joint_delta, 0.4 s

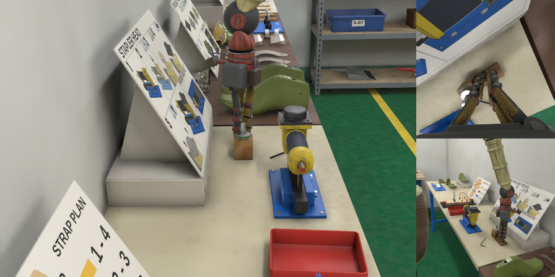R joints 9 42 38 77 0 22 -161, 612 -90 844, 2 0 -100, -47 -88 -1, 7. Torso joints 395. Base. Camera 583 1171 1355, 8 -92 -39, -100 -7 -3

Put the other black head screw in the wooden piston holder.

R500496502505500498500493 B500500500
